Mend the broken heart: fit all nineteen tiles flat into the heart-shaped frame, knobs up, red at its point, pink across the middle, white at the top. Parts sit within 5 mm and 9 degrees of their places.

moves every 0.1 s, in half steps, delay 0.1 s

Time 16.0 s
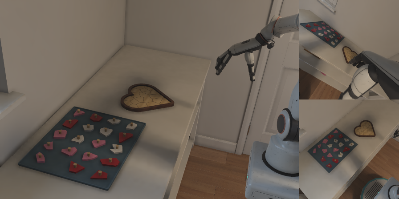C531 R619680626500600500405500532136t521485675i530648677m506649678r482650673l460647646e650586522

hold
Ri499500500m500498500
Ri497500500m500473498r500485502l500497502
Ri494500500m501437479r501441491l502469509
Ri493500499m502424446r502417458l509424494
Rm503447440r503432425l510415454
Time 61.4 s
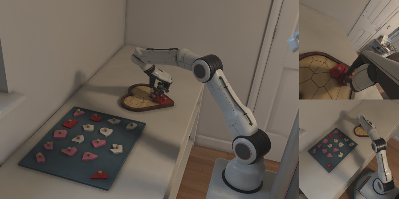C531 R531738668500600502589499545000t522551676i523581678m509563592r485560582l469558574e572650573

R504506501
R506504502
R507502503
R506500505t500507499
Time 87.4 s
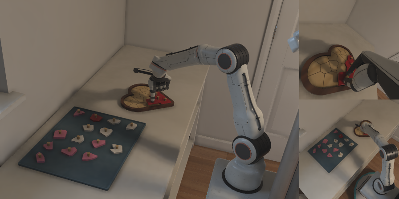C531 R524737657498600501515499599000t521551677i522582679m509563592r485560581l469559574e590630554

hold
R501498498
hold
hold
R498500499503500500500
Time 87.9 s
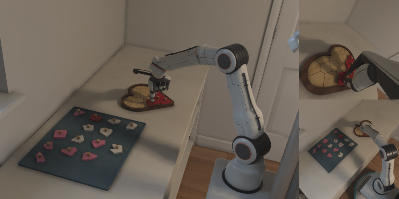C531 R524737657498600502515498599000t521551677i522582679m509563592r485560581l469559574e589630554

R496502499504500501500
R497504497t502507499m500500499
R501506498
R503508500
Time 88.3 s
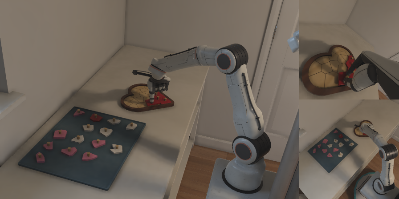C531 R523738657498600504515497599000t522551677i522582679m509563592r485560581l469559574e589630554

R503510500
R504506498
R507504498
R510502498
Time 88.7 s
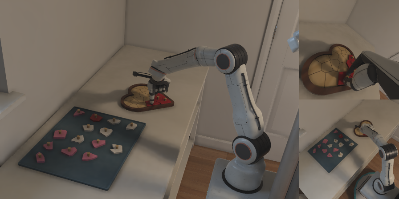C531 R524740657498600504515497599000t522551677i522582679m509563591r485560581l469559574e589630554

R510502498
hold
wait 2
R503500497t500504499i501496499
R501498498t500499500i500499500
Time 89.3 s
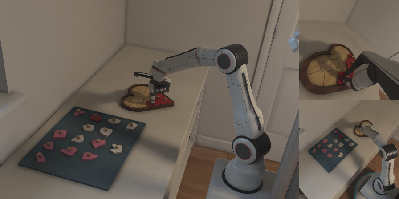C531 R525740657497600504515497599000t523551677i522582679m509563591r485560581l469559574e589630554

Ri500501500
R501496498t500498500i499501500
R501484498t500498500i499502500
R498468496t500497500i499503500
